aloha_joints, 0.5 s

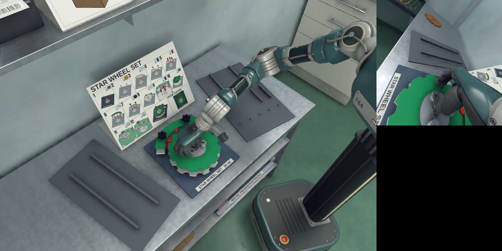R joints 33 39 -47 95 29 -61 34, 585 -157 867, 0 -1 -100, 99 15 0, 40, tips 10 17 125, 24 72 126, 6 72 125, -10 40 66, -21 40 59. Torso joints 780. Base. Camera 719 401 1812, -14 -58 -80, -98 22 1
[0.582, 0.689, -0.819, 1.664, 0.512, -1.070, 0.598, 0.42, 0.010, 0.017, 0.125, 0.024, 0.072, 0.126, 0.006, 0.072, 0.125, -0.010, 0.040, 0.066, -0.021, 0.040, 0.059, 0.780, 0.000, 0.000, 0.000]

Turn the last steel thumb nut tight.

[0.626, 0.625, -0.831, 1.587, 0.507, -1.072, 0.578, 0.29, 0.017, 0.021, 0.124, 0.024, 0.072, 0.126, 0.006, 0.072, 0.125, -0.010, 0.040, 0.066, -0.021, 0.040, 0.059, 0.780, 0.000, 0.000, 0.001]
